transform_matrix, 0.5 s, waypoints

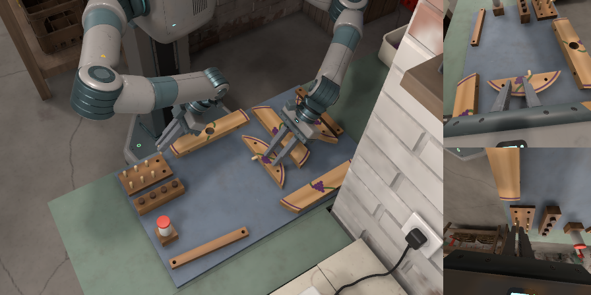R 401 -334 891, -21 -62 -76, 95 -32 0, 8. L 621 -82 830, -10 -58 -81, -99 17 0, 31. Base. Camera 1108 -698 1966, -44 37 -81, 65 76 -1
right matrix: 0.247 0.947 -0.208 0.401 0.714 -0.323 -0.621 -0.334 -0.655 0.005 -0.756 0.891; gripper: 0.008
left matrix: -0.134 -0.986 -0.101 0.621 -0.794 0.168 -0.584 -0.082 0.592 0.002 -0.806 0.830; gripper: 0.031
base: 0.000 0.000 0.000

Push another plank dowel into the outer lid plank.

right matrix: 0.259 0.965 -0.031 0.513 0.961 -0.261 -0.088 -0.263 -0.093 -0.007 -0.996 0.873; gripper: 0.000
left matrix: -0.131 -0.984 -0.120 0.616 -0.807 0.176 -0.564 -0.085 0.576 0.023 -0.817 0.805
